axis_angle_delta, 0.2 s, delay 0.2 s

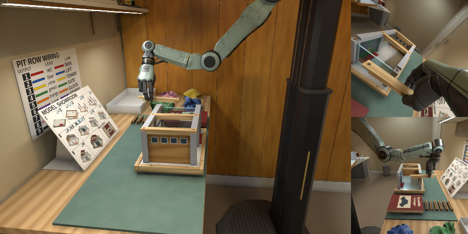R 655 -30 210, 0 1 -100, 9 100 1, 18, tips 20 36 149, 31 73 150, 9 73 150, -13 52 68. Base. Camera 431 1238 581, 7 -93 -36, -100 -6 -3

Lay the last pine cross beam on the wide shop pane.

position: 0.1 0.2 1.8; rotation: 0.38 0.92 0.01 0.5; gripper: 0.3; thumb: 0.3 2.6 -0.9; index: -0.2 -1.2 -0.4; middle: -0.2 -1.2 -0.5; ring: 0.0 0.0 0.0
base: 0.0 0.0 0.0
